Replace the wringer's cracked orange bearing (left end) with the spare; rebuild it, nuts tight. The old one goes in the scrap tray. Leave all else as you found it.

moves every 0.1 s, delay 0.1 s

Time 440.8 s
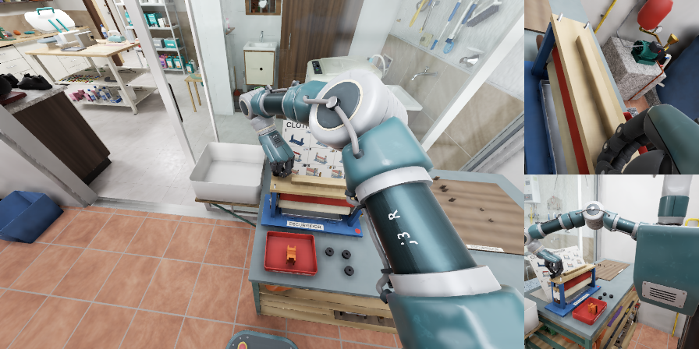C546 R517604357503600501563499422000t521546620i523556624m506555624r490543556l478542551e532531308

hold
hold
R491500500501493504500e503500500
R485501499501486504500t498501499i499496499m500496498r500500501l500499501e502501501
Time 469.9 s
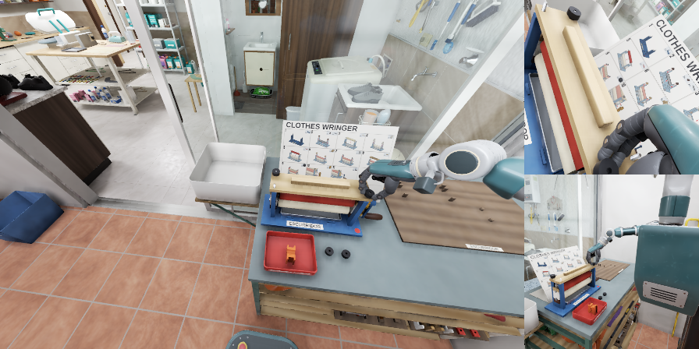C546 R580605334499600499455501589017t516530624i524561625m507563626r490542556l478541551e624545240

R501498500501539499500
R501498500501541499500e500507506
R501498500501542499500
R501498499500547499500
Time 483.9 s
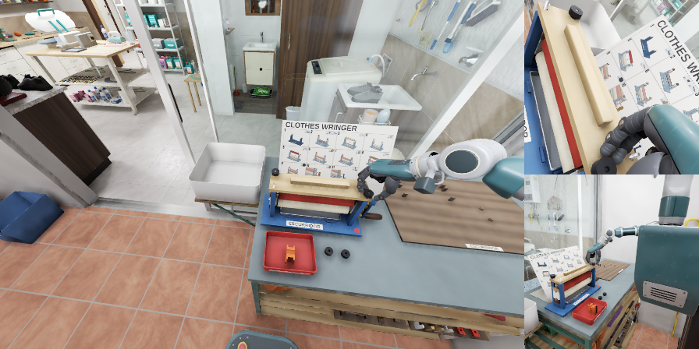C546 R580604334501600500431501572028t515525625i524568625m507568625r490540566l479539560e624548243

R498499499500448500500
R498499499500445500500
R498500499500442500500
R498500499500441500500
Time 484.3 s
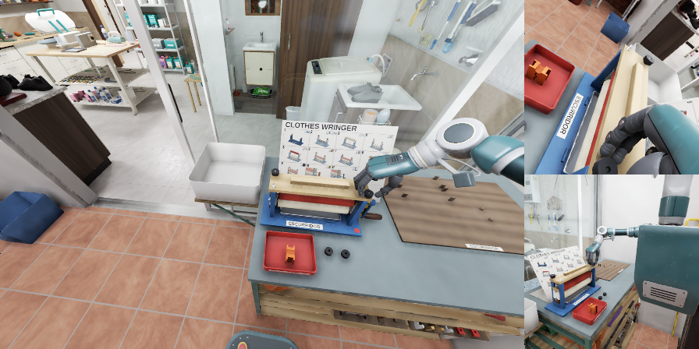C546 R580604334500600500400500506028t515525625i524568625m507568625r490540566l479539560e619550260

R498500499500441499500e475498548
R498500499500442499500e473494544
R499500499500442498500e472492541
R499500498500442498500
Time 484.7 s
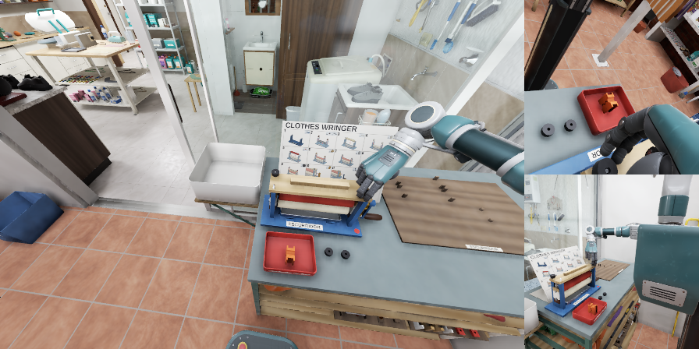C546 R579604334499600501428500431028t515525625i524568625m507568625r490540566l479539560e609549277

R500499499500441498500e476485527
R499500499500443498500e479478520
R500498499500460498500e485479513
R500499499500482498500
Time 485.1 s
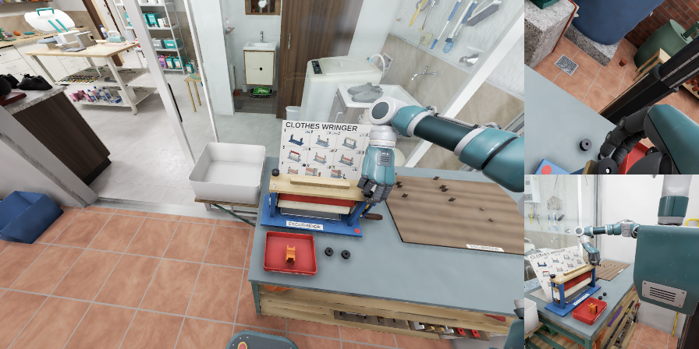C546 R579604333499600500500500400028t515525625i524568625m507568625r490540566l479539560e601542285

hold
R500500499
hold
hold
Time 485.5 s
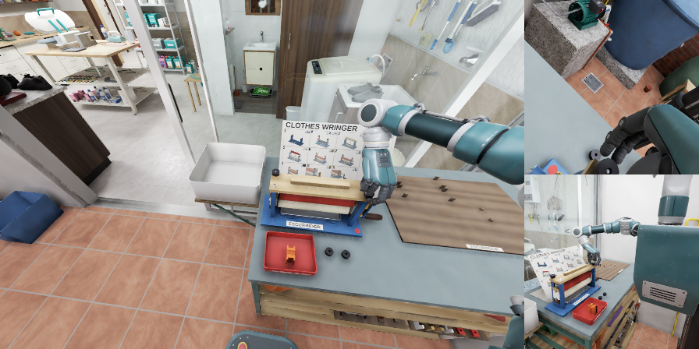C546 R580604334500600500507500400028t515525625i524568625m507568625r490540566l479539560e601541285

Rt500505500i500496500m500496500
R499499499500501500500i500495500m500495500
R499499499500502500500t499505500i500495500
R499499498500504500500t499500500i500495500m500495500
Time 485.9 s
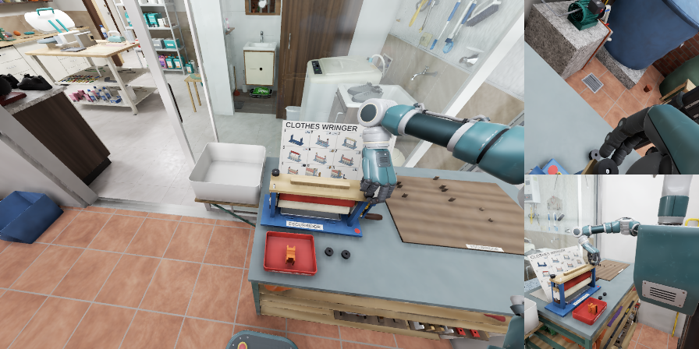C546 R580604334500600500506500400022t515528625i524565625m507565625r490540566l479539560e601541285

R499500498500507500500i500495500m499500500
R499500498500512500500t500505499i499499500m500499500
R499499499500521500500t501512497i499498499m500498499r500500499l500500498
R499499500500531500500t502517495i499497498m500494497r500500497l501500497e506503494
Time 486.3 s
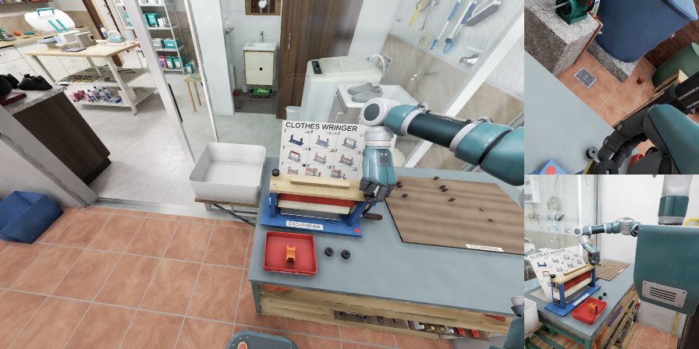C546 R580604334500600500493500400021t514527625i524562626m506564625r490540566l479539560e602542284

R499499499500543500500t503514497m499495498
R499499498501552500500t503511498r500500497l501501497e519505479
R499498498501556500500t502510498r500500497
R499498499500558500500t502511497i499495499m500494498l500500498e525502463
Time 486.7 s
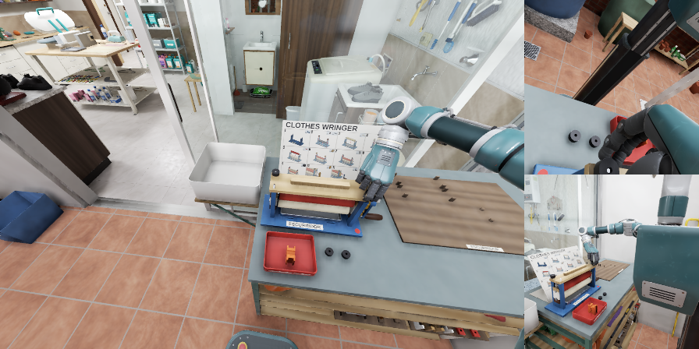C546 R580604333501600500435501424018t514530625i524563625m506564625r490540562l479540556e609544275

R499498499500558501500t503513496i499494498m500493497r500500497l500500498
R499498499501558501500t503514496i499493498m500492497l500500498e525501453
R499498499501558500500r500501497l500501498
R499498499501558500500l500501498
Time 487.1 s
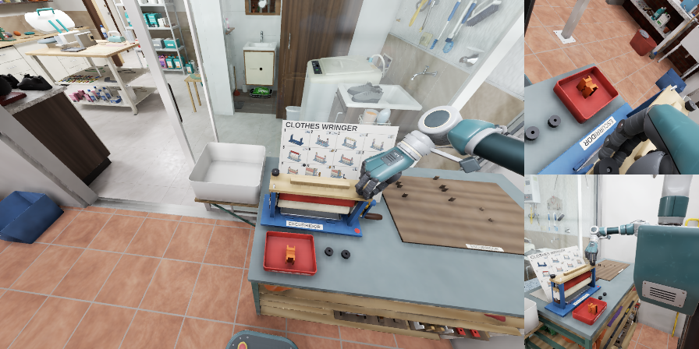C546 R580605334501600500400501496018t515531624i524563625m506564625r490540559l479540554e619544258

R500498500501554500500t502513496r500501498l500501498e514501455
R500498500502550500500
R500498500502546500500r499501499l500501499
R500498500501542500500
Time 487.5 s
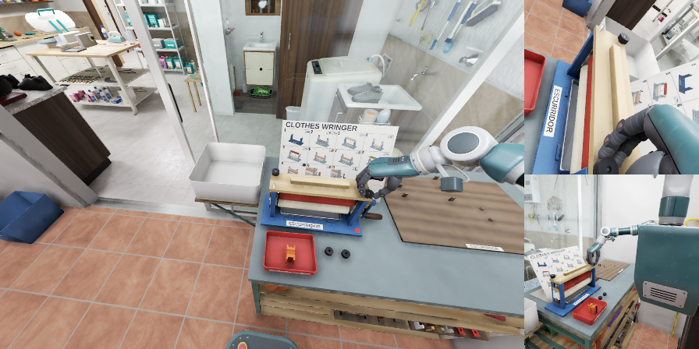C546 R580604334501600500424501566018t516531624i524563625m506564625r490541557l478541551e624545242

R499498500501540500500
R499498500501539500500t500513496r500501499
R499498499501539500500e501507497
R499498500500540500500
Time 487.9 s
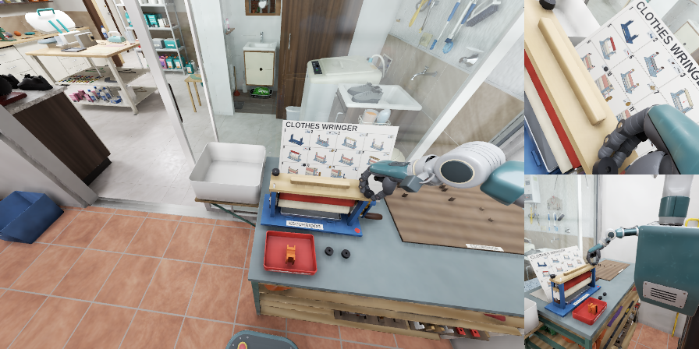C546 R580605334500600500472500596018t516531624i524563625m506564625r490542556l478542551e625546239

R499498500500543500500
R499498500500546500500
R500499500500549500500
R500499500500553500500
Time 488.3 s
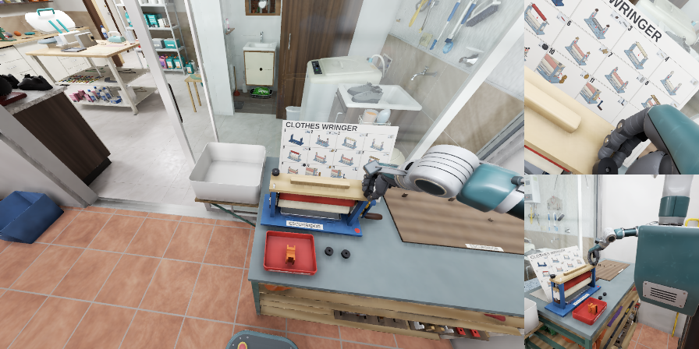C546 R580604334500600500533500594018t516530624i524563625m506563625r490543556l478542551e623544248

R500499500500557499500e480485552
R500499500499559499500
R500499499499559500500
R500500498499559500500e473495545
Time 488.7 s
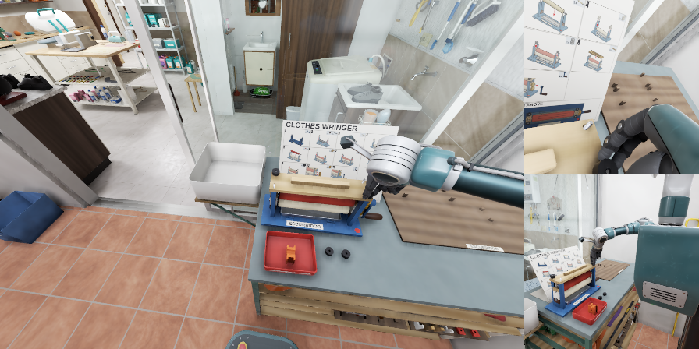C546 R580604334500600501591500542018t515529625i524561625m506562625r490543556l478542551e614540268

R499500498498558500500e470484540
R499500498498558500500e469479534
R499499498499552500500e474480524
R499499498499537500500e482488516
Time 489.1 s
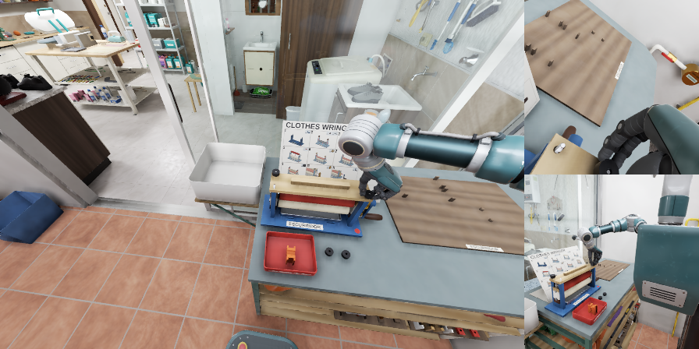C546 R580604334500600501593500463018t514529624i524561625m506563625r490543556l478542551e603533281

R499499498499522500500
R499499498499515500500t502514496i499497499m500495498
R499499498499514500500t502512497i499498500
R498500498500514501500t502514496i499497499e494497505
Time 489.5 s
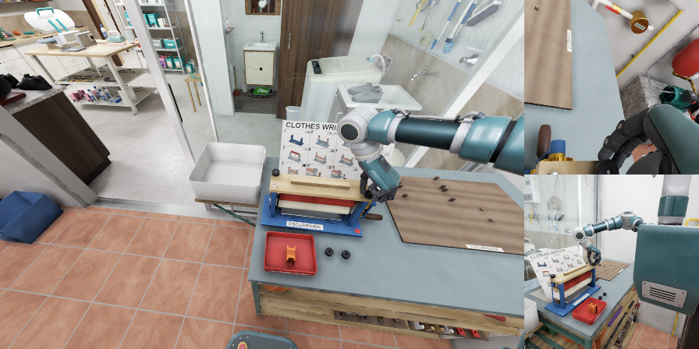C546 R580604334501600500576500435018t514529624i524561625m506563625r490543556l478542551e600533284

R496501498499513501500t503515496i499496499m500494498e481474507
R498500498499513500500t502514497m500495498e470458508
R499499498500513500500t502515496m500494498e471464508
R499499498501509500500i499494498
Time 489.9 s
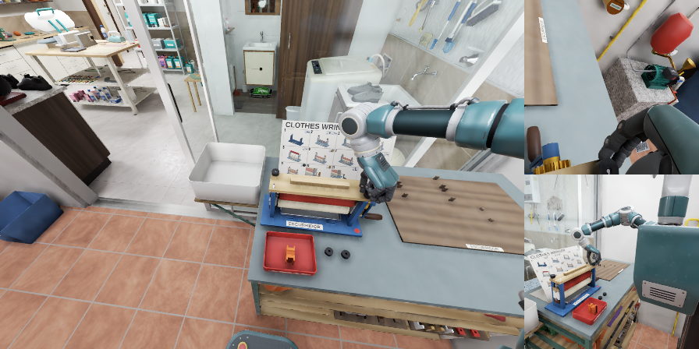C546 R580604334501600500562500422018t515530625i524562625m506563625r490543556l478542551e590520286

hold
Rt501512496i499495498
Rt501514496
R499500499499499500500t501512497i499496499m499495498
